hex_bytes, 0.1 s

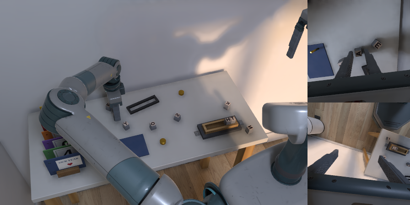R 533 771 918, 0 100 0, -90 0 -43, 128. L -170 1055 854, 0 100 0, -27 0 96, 36. Base. Camera 1083, -1 76 66, 100 1 0

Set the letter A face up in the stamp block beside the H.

800800800800800800000800800800800800800FEA800800800
